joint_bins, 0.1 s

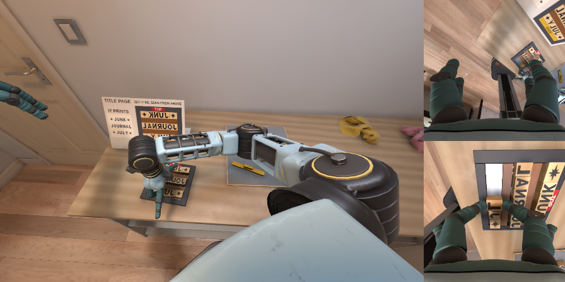R joints 52 23 -70 105 57 -101 118, 400 -38 65, 0 0 -100, 70 -71 0, 22, tips 19 -19 131, 19 19 131, -19 94 113, -19 -94 114. L joints 128 18 -122 56 -51 97 -60, 564 170 381, 0 0 -100, 0 -100 0, 112, tips 19 66 131, 19 -66 131, -19 -66 131, -19 66 131. Torso joints 706. Base. Head -36 50. Camera 117 -45 601, 52 -38 -77, -59 -81 0

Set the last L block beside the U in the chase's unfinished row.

127 128 127 126 127 130 127 16 128 128 128 128 128 128 128 128 128 128 128 128 128 128 128 128 128 128 128 255 128 128 128 128 128 128 128 128 128 128 128 128 128 128 128 128 128 128
